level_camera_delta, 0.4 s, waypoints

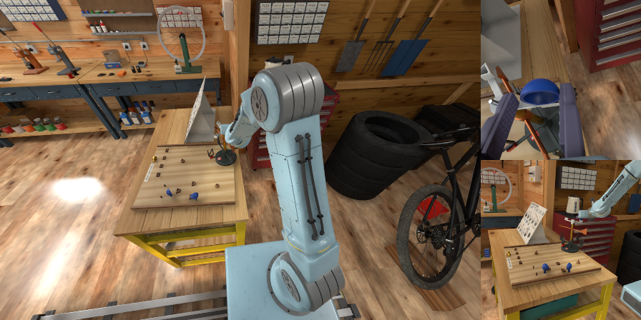R -9 461 637, -1 45 89, 100 0 1, 44. Base. Camera 709, 0 74 67, 100 0 0

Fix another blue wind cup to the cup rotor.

R501500498500500500500
